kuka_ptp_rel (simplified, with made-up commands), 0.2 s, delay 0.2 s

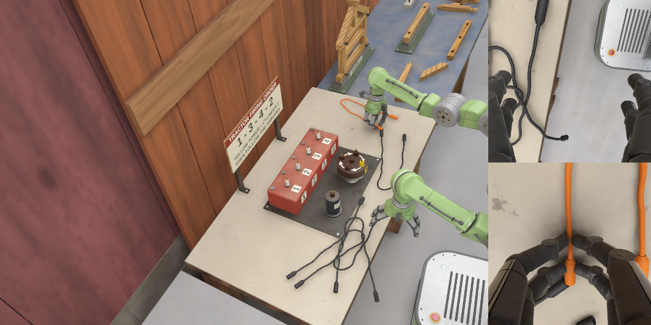R joints 23 9 53 36 41 -121 137, 542 -396 8, 1 -1 -100, -48 -87 0, 2, tips 18 -8 148, 18 10 148, -18 12 145, -18 -11 145. L joints -9 -54 78 90 131 138 141, 357 137 65, 9 -8 -99, -99 -6 -8, 126, tips 18 74 147, 18 -74 147, -18 -74 147, -18 74 147. Torso joints 685. Base. Camera 271 1082 1423, 38 -57 -73, -90 -39 -16

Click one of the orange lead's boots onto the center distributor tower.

R: PTP_REL {A1 -0.41, A2 -1.38, A3 2.33, A4 2.97, A5 -0.49, A6 1.27, A7 -1.61}
R: GRIP(0.5)
R: SET_thumb({thumb_x 0.0, thumb_y -6.3, thumb_z 4.2})
R: SET_index({index_x 0.0, index_y 8.1, index_z 5.1})
R: SET_middle({middle_x 0.0, middle_y 7.9, middle_z 4.9})
R: SET_ring({ring_x 0.0, ring_y -8.4, ring_z 4.7})
L: PTP_REL {A1 0.03, A2 -0.19, A3 -0.03, A4 0.25, A5 0.04, A6 -0.04, A7 0.01}
